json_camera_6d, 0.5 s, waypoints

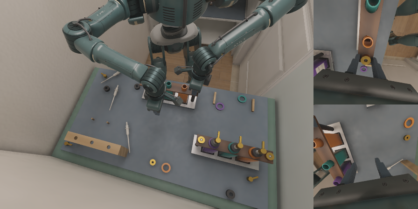R 10 7 655, 9 39 92, -26 90 -36, 54. L 176 -70 701, 9 39 92, 37 -87 33, 35. Base. Camera 783, -9 -39 -91
{"right": {"position": [0.010, 0.007, 0.655], "rotation": [0.961, 0.205, -0.187, -0.261, 0.897, -0.357], "gripper": 0.054}, "left": {"position": [0.176, -0.070, 0.701], "rotation": [-0.924, -0.309, 0.227, 0.371, -0.867, 0.332], "gripper": 0.035}, "base": [0.000, 0.000, 0.000]}

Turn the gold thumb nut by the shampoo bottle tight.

{"right": {"position": [0.010, 0.007, 0.655], "rotation": [0.961, 0.205, -0.187, -0.261, 0.897, -0.357], "gripper": 0.054}, "left": {"position": [0.176, -0.070, 0.702], "rotation": [-0.527, -0.760, 0.381, 0.845, -0.519, 0.134], "gripper": 0.020}, "base": [0.000, 0.000, 0.000]}
